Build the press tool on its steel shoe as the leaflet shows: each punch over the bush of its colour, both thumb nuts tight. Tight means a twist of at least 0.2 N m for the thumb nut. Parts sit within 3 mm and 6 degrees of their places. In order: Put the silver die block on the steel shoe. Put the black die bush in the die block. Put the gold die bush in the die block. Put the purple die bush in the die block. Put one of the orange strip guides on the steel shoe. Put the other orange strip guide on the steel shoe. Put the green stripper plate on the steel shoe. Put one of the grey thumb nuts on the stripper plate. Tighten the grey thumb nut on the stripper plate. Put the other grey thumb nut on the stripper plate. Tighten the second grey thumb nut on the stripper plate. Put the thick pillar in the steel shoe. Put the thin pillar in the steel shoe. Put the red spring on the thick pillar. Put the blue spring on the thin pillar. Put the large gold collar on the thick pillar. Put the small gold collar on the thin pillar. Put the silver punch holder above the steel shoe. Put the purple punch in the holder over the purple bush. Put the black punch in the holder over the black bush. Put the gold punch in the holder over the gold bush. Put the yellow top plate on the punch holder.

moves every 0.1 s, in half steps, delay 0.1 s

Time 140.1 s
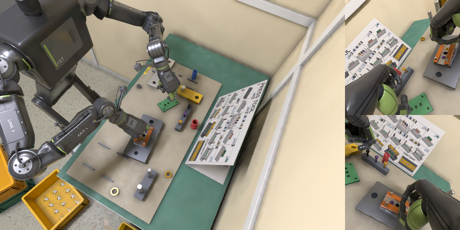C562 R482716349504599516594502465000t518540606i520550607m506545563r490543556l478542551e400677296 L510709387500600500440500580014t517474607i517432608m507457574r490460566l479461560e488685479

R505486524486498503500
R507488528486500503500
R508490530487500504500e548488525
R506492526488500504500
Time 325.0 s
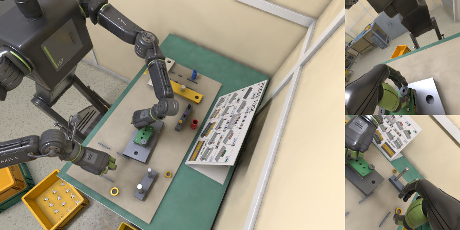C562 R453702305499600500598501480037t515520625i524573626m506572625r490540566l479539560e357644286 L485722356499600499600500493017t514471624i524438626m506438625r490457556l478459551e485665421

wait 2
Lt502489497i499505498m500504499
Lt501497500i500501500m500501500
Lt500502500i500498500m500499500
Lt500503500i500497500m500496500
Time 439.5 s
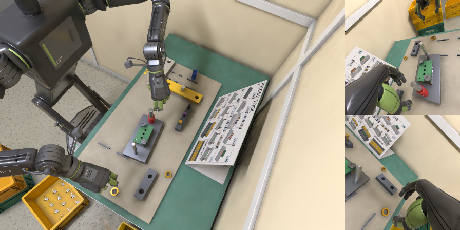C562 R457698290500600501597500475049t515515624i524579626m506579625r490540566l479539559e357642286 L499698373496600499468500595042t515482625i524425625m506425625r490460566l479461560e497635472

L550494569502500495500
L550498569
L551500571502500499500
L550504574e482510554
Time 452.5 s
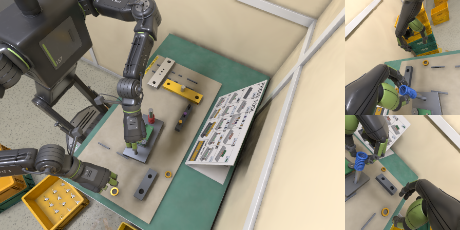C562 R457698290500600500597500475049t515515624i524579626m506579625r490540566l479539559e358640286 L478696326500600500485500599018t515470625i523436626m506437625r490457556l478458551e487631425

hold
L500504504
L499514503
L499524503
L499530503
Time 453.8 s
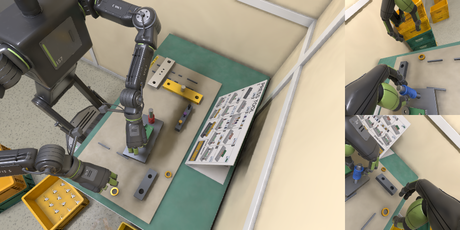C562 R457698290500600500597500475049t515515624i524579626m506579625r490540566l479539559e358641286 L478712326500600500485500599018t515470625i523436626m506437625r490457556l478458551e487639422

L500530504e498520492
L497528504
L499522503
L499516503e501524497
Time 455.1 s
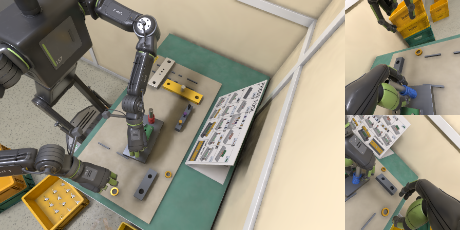C562 R457698291500600500597500475049t515515624i524579626m506579625r490540566l479539559e358640286 L479721326500600500485500599020t515471625i524435626m506437626r490457556l478458551e487646421

Lt500509499i500490500m500490500r500501502l500502503
Lt500507499i500494500m500493500r500502506l500501503
Li500498500r500500505l500501504
L497492504t500501500r500501503l500500503
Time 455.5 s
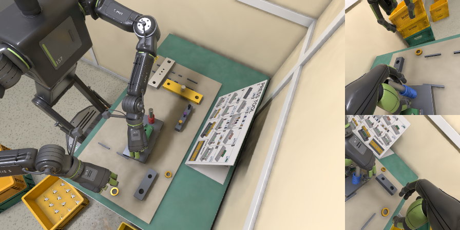C562 R457698290500600500597500475049t515515624i524579626m506579625r490540566l479539559e358640286 L479722326500600500485500599037t515479624i524426626m506427625r490459559l478459554e487646421

L499468503r500500502l500500503
L501440502r500500502
L499428503r500500502
L497426504r500501503l501501502
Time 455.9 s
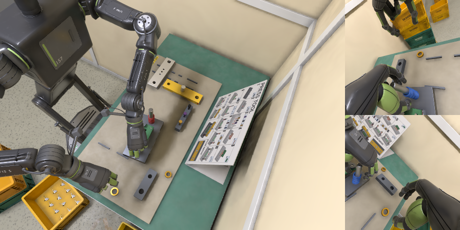C562 R457698290500600500597500475049t515515624i524579626m506579625r490540566l479539559e358640286 L479715326501600500485500599038t515480624i524427626m506427625r490459563l478459557e488643422

L497426504e498460505
L497434504e497464504
L497458504e498482501
Le499496498
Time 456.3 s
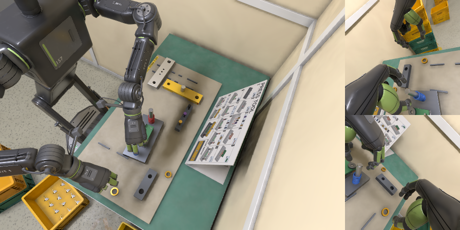C562 R457698291500600500597500475049t515515624i524579626m506579625r490540566l479539559e358640286 L478700326501600500485500599038t515480624i524427626m506426625r490460566l479460559e488634424

hold
hold
R501504502500498500500 L509492518t500511500i500488500m501488500
R502510499 L520486537500498500500t500516500i500484500m501484500
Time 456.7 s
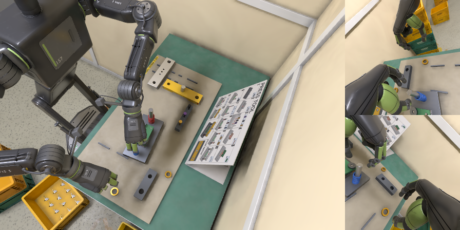C562 R457698290500600500597500475049t515515624i524579626m506579625r490540566l479539559e358640286 L478698326500600500485500599038t515480624i524427626m506426625r490460566l479460559e488633425

R504516498500496500500 L534482555500496500500
R503520496497494499500 L542480566501496502500e522486558
R503524496497494499500 L544486572501496502500e520488564
R502526495500494500500 L543494570500494500500e518496565
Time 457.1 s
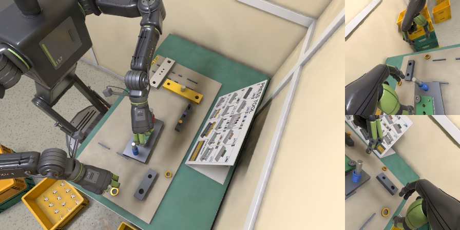C562 R457702289500600500598500478049t515515624i524579626m506579625r490540566l479539559e359641286 L485695337500600500483500598069t515495624i524411626m507411626r490460566l479460559e492631435

R502526495500494500500 L543498573500494500500e517500565
R500526496500494500500 L543496574500496500500e514500569
R501526497500494500500 L544496576500496500500e509502569
R501524497500494500500 L546498575500494500500e507504568
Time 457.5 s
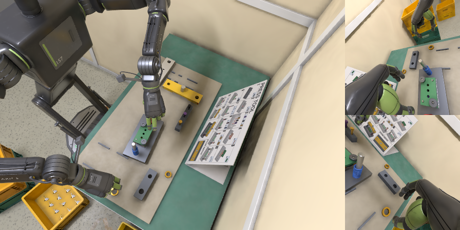C562 R458708288500600500599500483049t515515624i524579626m506579625r490540566l479539559e360642285 L495694352500600500479500598070t515496624i524411626m507411625r490460566l479460559e496630451

R502524499 L543500574500494500500
R504524498499498498500 L543500574502496499500
R502526499 L541500578503496501500
R501524497500498500500 L534498579501494502500
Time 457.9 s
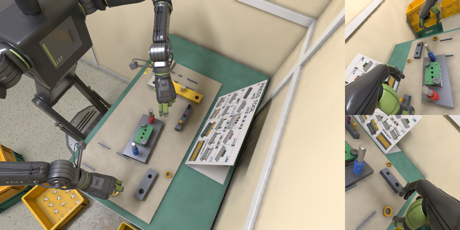C562 R459714287500600500599500486049t515515624i524579626m506579625r490540566l479539559e362644285 L505695368501600500475500597070t515496624i524411626m507411625r490460566l479460559e497631467

R499526498 L532504578e490506565
R501524497 L531512576500496500500
R501524497499498498500 L533518575
R500524500 L533524575500496500500
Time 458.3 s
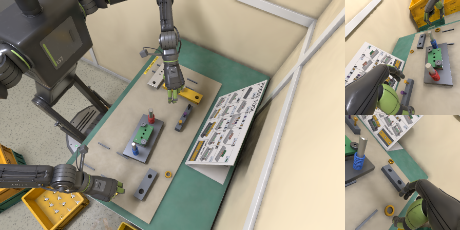C562 R459721286499600500599501487049t515515624i524579626m506579625r490540566l479539559e364645285 L513696385500600500471500596070t515496624i524411626m507411625r490460566l479460559e495633482

R498526501500498500500 L534526574
R499524498 L532528574502498499500e484518548
R500518500 L524526562500496500500e485512537
R498512501 L515518544
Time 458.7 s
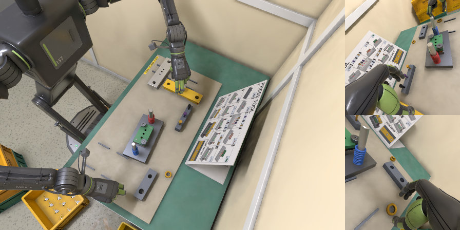C562 R459726285500600500599500488049t515515624i524579626m506579625r490540566l479539559e366647285 L521702401500600500469500595070t515496624i524411626m507411625r490460566l479460559e491638495

R498506501 L507508523
hold
L498498501
hold
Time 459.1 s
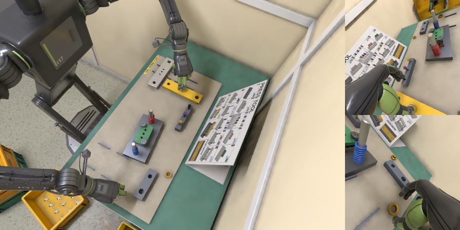C562 R460728285500600500599500488049t515515624i524579626m506579625r490540566l479539559e367647285 L523705407500600499468501595070t515496624i524411626m507411625r490460566l479460559e489640499

hold
hold
R496510502
R496522502
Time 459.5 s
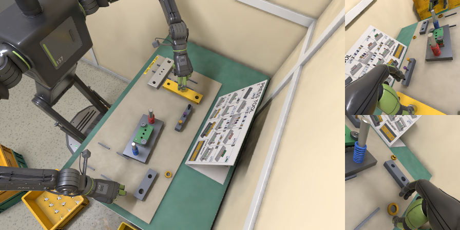C562 R460729285500600500599500488049t515515624i524579626m506579625r490540566l479539559e367647285 L523705407500600500468500595070t515496624i524411626m507411625r490460566l479460559e489640499

R497526504
R497524504500498500500
R499524503
R499522503
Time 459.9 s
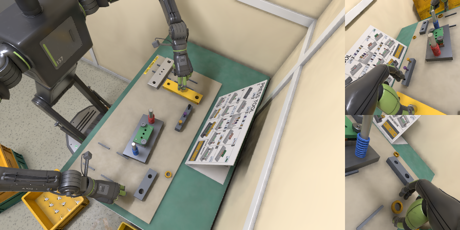C562 R459735285500600500599500489049t515515624i524579626m506579625r490540566l479539559e368649285 L523705407500600500468500595070t515496624i524411626m507411625r490460566l479460559e489639499

R499512503
R498502501
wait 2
Rt500506500i500494500m500495500
hold
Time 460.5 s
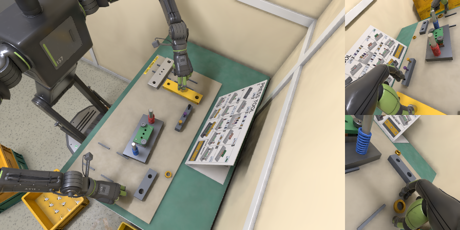C562 R459737285500600500599500489049t515515624i524579626m506579625r490540566l479539559e370651285 L523705407500600500468500595070t515496624i524411626m507411625r490460566l479460559e489639499

Rt500506500i500494500
R498500501t500504500i500493500m500496501
Rt500504500i500493500m500496501
Rt500504500i500492499m500495500
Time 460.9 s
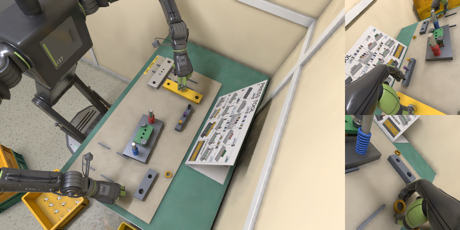C562 R459737285500600500599500489036t515522625i524573626m506573625r490540566l479539559e370651285 L523705407500600500468500595070t515496624i524411626m507411625r490460566l479460559e489639499

R496500502t500505500i499492499m500494499
Rt500500499i499498500m500494500
Rt500499500m500498500
Rt500506499i499496499m500499499
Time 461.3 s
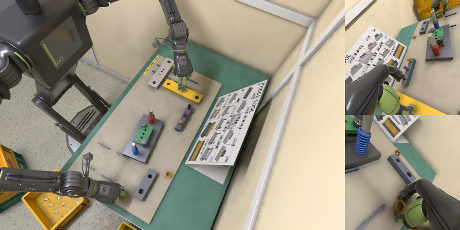C562 R459737285500600500599500489029t515524625i524567626m506568626r490540566l479539559e370651285 L523705407500600500468500595070t515496624i524411626m507411625r490460566l479460559e489639499

Rt501512498i500495498m500498498r500500498l500501498
Rt501513497i499494498m500497498r500500497l500500497
Ri499493498m500495498r500500497l501500497
Rt501510498m500495499r500500497l501500497
